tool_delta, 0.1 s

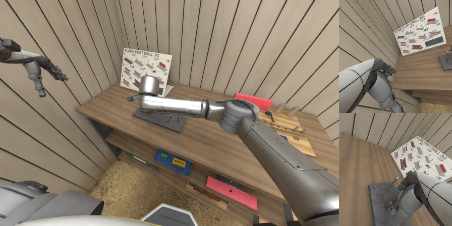R -133 440 502, -1 100 4, -33 -4 94, 15, tips 15 29 134, 17 72 136, 7 47 75, -11 43 70. L -457 233 400, 0 100 0, 12 0 -99, 104, tips 9 10 133, 25 -112 135, 6 -113 135, -11 -113 131. Base. Camera 516, 0 70 72, 100 0 0

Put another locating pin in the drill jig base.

R489495471500500501499t500500500i500499500m500500502r500500501 L500500500 B500500500
